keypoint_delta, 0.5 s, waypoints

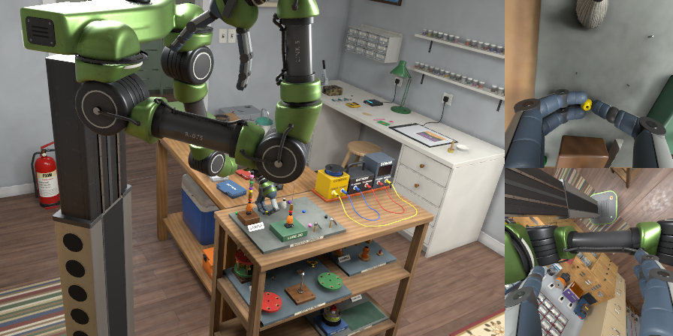R -65 206 878, -36 93 7, 91 37 -22, 126, tips 0 -75 145, 12 74 147, -12 74 147. L 145 1005 1639, 8 99 -10, 63 -12 -77, 5, tips 0 11 130, 12 -11 131, -12 -11 131. Base. Camera 1884, 4 44 90, 100 -8 0

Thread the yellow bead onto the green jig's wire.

R500500500t500500500 L502486499496501505502500498t500497498i500501499m500502499 B500500500
